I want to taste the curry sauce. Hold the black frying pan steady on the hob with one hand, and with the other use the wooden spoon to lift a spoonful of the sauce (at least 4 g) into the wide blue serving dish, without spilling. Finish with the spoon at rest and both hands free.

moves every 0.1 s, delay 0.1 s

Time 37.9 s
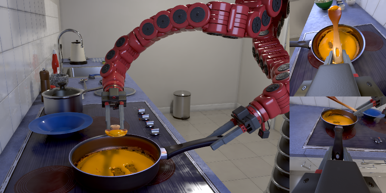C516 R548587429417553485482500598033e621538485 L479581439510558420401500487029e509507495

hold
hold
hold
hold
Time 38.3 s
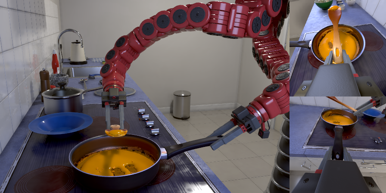C516 R548587429417553485482500598033e621538485 L479581439510558420401500487029e509507495

hold
hold
hold
hold
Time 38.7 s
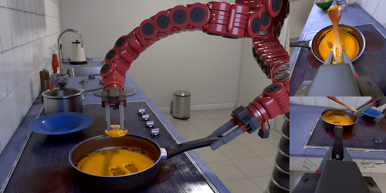C516 R548587429417553485482500598033e621538485 L479581439510558420401500487029e509507495

hold
hold
hold
hold
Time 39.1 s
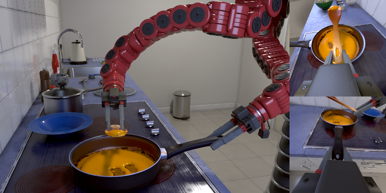C516 R548587429417553485482500598033e621538485 L479581439510558420401500487029e509507495

hold
hold
L497498506500502500500
L492498514500504500500
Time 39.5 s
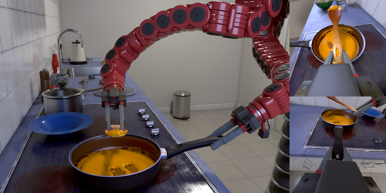C516 R548587429417553485482500598033e621538485 L479581439510558420401500487029e509507495

L482498528501508501500
L475498540501510501500
L470498549501513501500
L469499555501514500500
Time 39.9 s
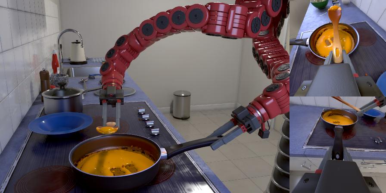C516 R548587429417553485482500598033e621538485 L472581448503559420400499496029e508508502

L469500558501515500500
L470499560502514500500
L472499560501514500500
L475499561501514500500
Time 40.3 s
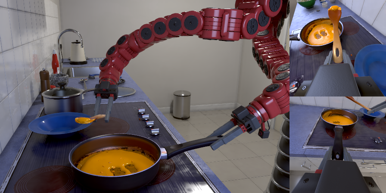C516 R548587429417553485482500598033e621538485 L463581465491560421401499510029e508510511

L478499563501515500500
L481498563501514500500
L483498563502514500500
L485498565502514500500
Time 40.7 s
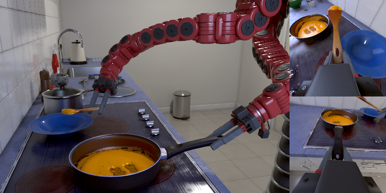C516 R548587429417553485482500598033e621538485 L453581489478562425404500528029e510514527

L488499565502514500500
L491499564502514500500
L494498555504513498500
L498496543507512497500
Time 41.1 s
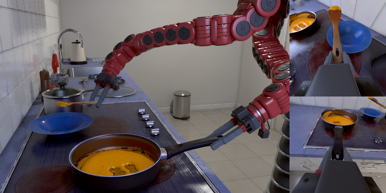C516 R548587429417553485482500598033e621538485 L449581511466564431410499543029e513516539

L503496524511510494500
L508495509515509491500
R502498500 L511495496517508488500
L512495491518508487500
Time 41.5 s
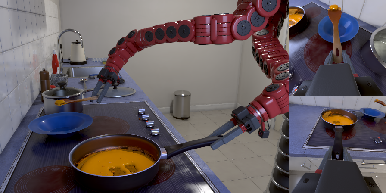C516 R548587429417553485482500598033e621538485 L449580519464574444416500554029e514509532

L511494488518508486500
L509492486517509486500
R501498501 L507490484517509486500
L506489483517509486500
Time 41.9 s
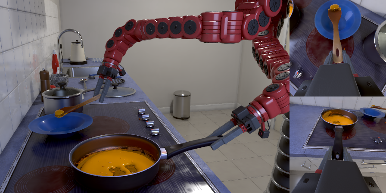C516 R548587429417553485482500598033e621538485 L452579516472589464422501562029e514504516

L507489482516509486500
L506489482516509486500
L505490484514508487500
L503489485513507488500e481493472
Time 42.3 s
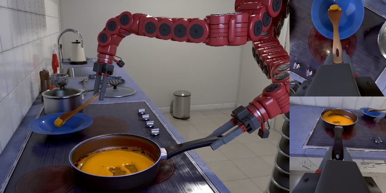C516 R548587429417553485482500598033e621538486 L454575510484598484429500571029e511504502

L501490486510506489500e478487478
L499488489508504491500e478481482
Re498498498 L500490493506503493500e483482490
Re498498498 L500491496504501496500e488482494
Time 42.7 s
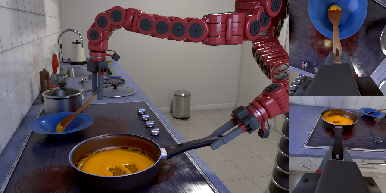C516 R548587429417553485482500598033e621538486 L454573505496600496434500575029e505500497

R502498500e499498499 L502493498503501497500e491484497
Re499498498 L502493499502500498500e493486499
L503494501502500498500e495490499
L502494501
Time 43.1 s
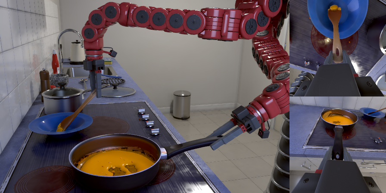C516 R548587429417553485482500598033e621538485 L454571504501600501435500576029e502494495

L504494503501500499500
L505495504
L508496505501500499500
L509497506
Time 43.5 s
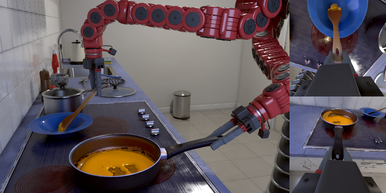C516 R548587429417553485482500598033e621539485 L454569505502600502435500576029e502493495

L510498506
L510498506500500499500
L510498506
R501498501 L510497506501500499500
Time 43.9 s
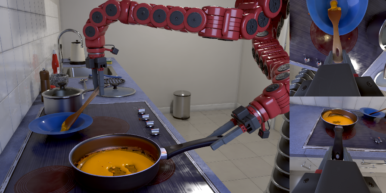C516 R548587429417553485482500598033e621539485 L457569507503600503435500576029e503493495

L510495507
L510493507
L509490508500499501500
L507487510498497502500
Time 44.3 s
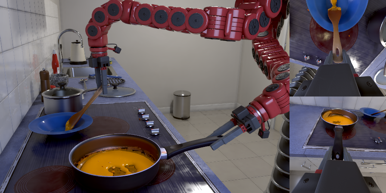C516 R548587429417553485482500598033e621539486 L460568509504600504435500576029e506494495

L504483514497494504500
L502480518495492505500
L500482517495492505500
L500486514495493504500
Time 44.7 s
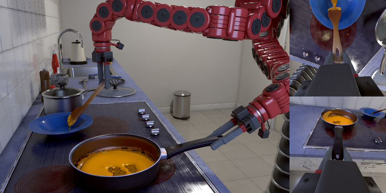C516 R548587429417553485482500598033e621539486 L461562514499600500430500571029e508490499

L500491508
L501495504499498502500
L501497500500499501500
hold
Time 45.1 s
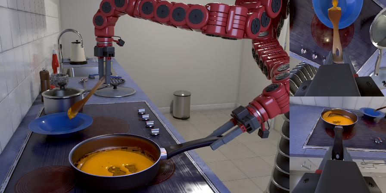C516 R548587429417553485482500598033e621539486 L460560517496600496426500568029e509489501

hold
hold
hold
hold
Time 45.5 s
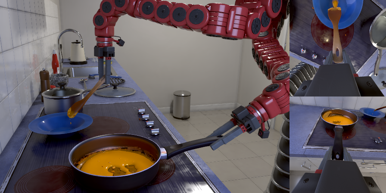C516 R548587429417553485482500598033e621539486 L460560517496600496426500567029e509489501

hold
hold
hold
hold
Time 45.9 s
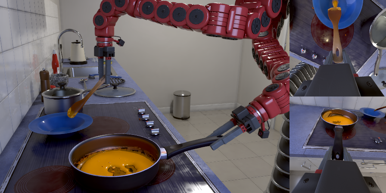C516 R548587429417553485482500598033e621539486 L460560517496600496426500567029e509489501

hold
hold
hold
hold
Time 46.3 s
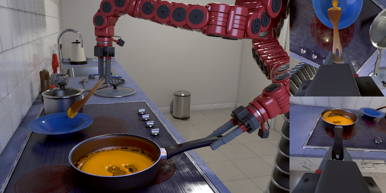C516 R548587429417553485482500598033e621539486 L460560517496600496426500567029e509489501

hold
hold
hold
hold
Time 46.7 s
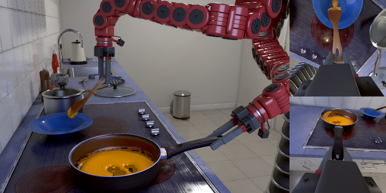C516 R548587429417553485482500598033e621539486 L460560517496600496426500567029e509489501

hold
hold
hold
hold
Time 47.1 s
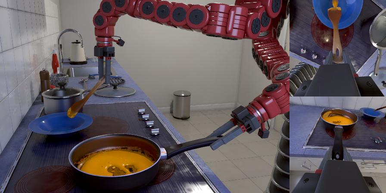C516 R548587429417553485482500598033e621539486 L460560517496600496426500567029e509489501

hold
hold
hold
hold
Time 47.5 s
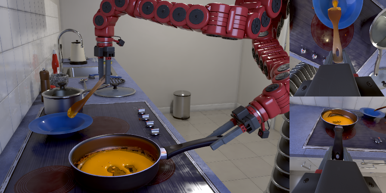C516 R548587429417553485482500598033e621539486 L460560517496600496426500567029e509489501

hold
hold
hold
hold
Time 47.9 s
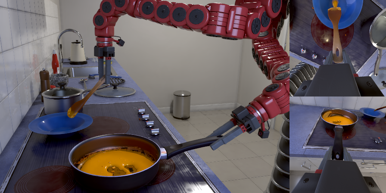C516 R548587429417553485482500598033e621539486 L460560517496600496426500567029e509489501

hold
hold
hold
hold
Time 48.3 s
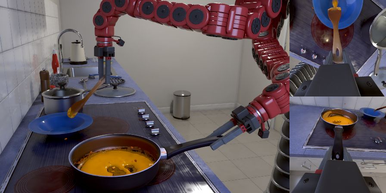C516 R548587429417553485482500598033e621539486 L460560517496600496426500567029e509489501

hold
hold
hold
hold
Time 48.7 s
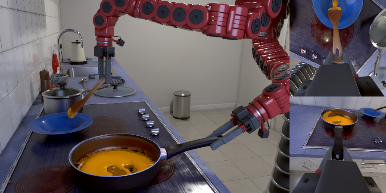C516 R548587429417553485482500598033e621539486 L460560517496600496426500567029e509489501

hold
hold
hold
hold
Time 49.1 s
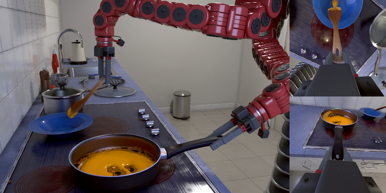C516 R548587429417553485482500598033e621539486 L460560517496600496426500567029e509489501

hold
hold
hold
hold
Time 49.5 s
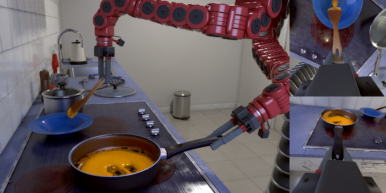C516 R548587429417553485482500598033e621539486 L460560517496600496426500567029e509489501

hold
hold
hold
hold
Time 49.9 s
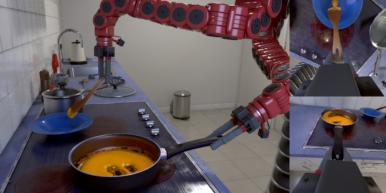C516 R548587429417553485482500598033e621539486 L460560517496600496426500567029e509489501

hold
hold
hold
hold
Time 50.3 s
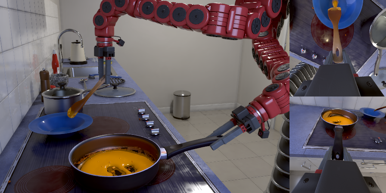C516 R548587429417553485482500598033e621539486 L460560517496600496426500567029e509489501

hold
hold
hold
hold
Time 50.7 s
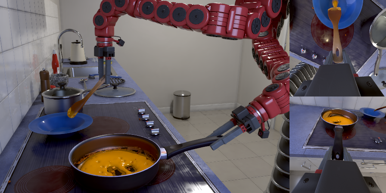C516 R548587429417553485482500598033e621539486 L460560517496600496426500567029e509489501

hold
hold
hold
hold
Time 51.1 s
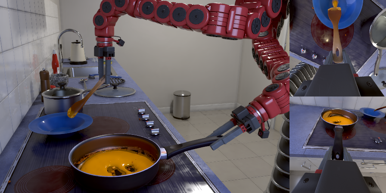C516 R548587429417553485482500598033e621539486 L460560517496600496426500567029e509489501

hold
hold
hold
hold
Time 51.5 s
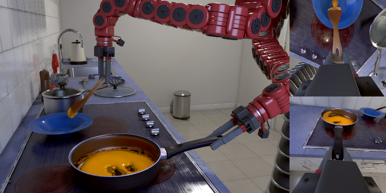C516 R548587429417553485482500598033e621539486 L460560517496600496426500567029e509489501

hold
hold
hold
hold
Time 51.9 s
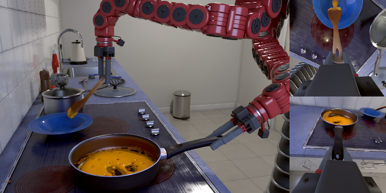C516 R548587429417553485482500598033e621539486 L460560517496600496426500567029e509489501

hold
hold
hold
hold
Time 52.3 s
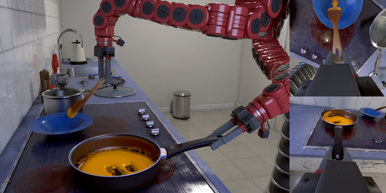C516 R548587429417553485482500598033e621539486 L460560517496600496426500567029e509489501

hold
hold
hold
hold
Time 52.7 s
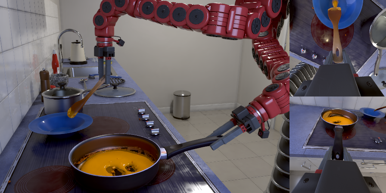C516 R548587429417553485482500598033e621539486 L460560517496600496426500567029e509489501

hold
hold
hold
hold
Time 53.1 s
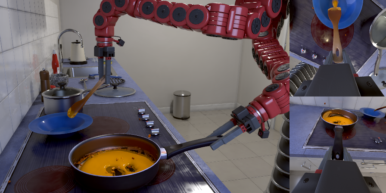C516 R548587429417553485482500598033e621539486 L460560517496600496426500567029e509489501

hold
hold
hold
hold
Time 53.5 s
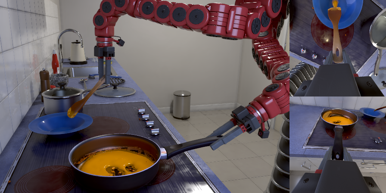C516 R548587429417553485482500598033e621539486 L460560517496600496426500567029e509489501

hold
hold
hold
hold
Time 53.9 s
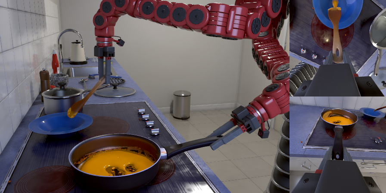C516 R548587429417553485482500598033e621539486 L460560517496600496426500567029e509489501

hold
hold
hold
hold
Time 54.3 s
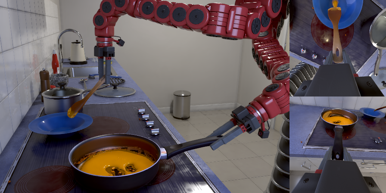C516 R548587429417553485482500598033e621539486 L460560517496600496426500567029e509489501

hold
hold
hold
hold
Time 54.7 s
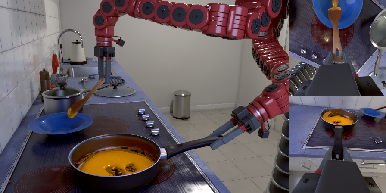C516 R548587429417553485482500598033e621539486 L460560517496600496426500567029e509489501

hold
hold
hold
hold
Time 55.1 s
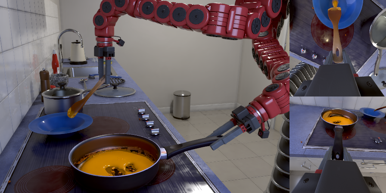C516 R548587429417553485482500598033e621539486 L460560517496600496426500567029e509489501

hold
hold
hold
hold
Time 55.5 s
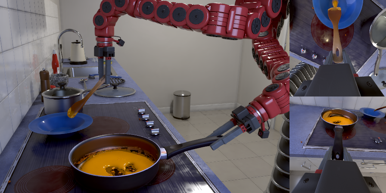C516 R548587429417553485482500598033e621539486 L460560517496600496426500567029e509489501

hold
hold
hold
hold
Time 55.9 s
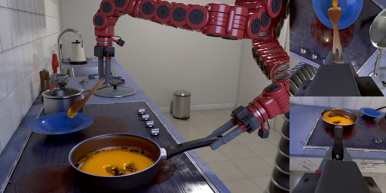C516 R548587429417553485482500598033e621539486 L460560517496600496426500567029e509489501

L499497504498498502500
L497497506497495503500
L494496507494490505500
L493495503493486506500
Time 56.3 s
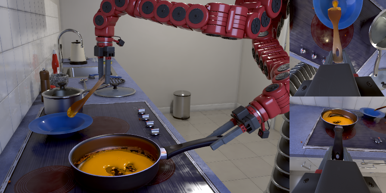C516 R548587429417553485482500598033e621539486 L459560518495600494424500565029e509488504

L495496489493482505500
L500498473495479503500
L504500458498478501500
L506500451499477501500
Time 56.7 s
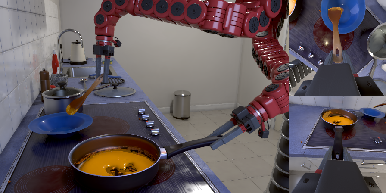C516 R548587429417553485482500598033e621539486 L457559515492599486413500550029e509486506

Re500499499 L508500448499477501500e502505468
L510501449499477500500
L511501451499477500500
L512502451499477500500
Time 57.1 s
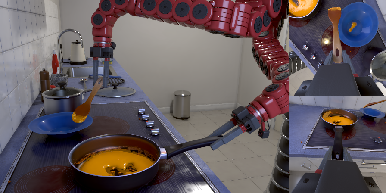C516 R548587429417553485482500598033e622539485 L460560496496599483402499522029e510488492

L514501452498477500500
L516500452498477500500
L517500453498477500500
L517500455499478500500
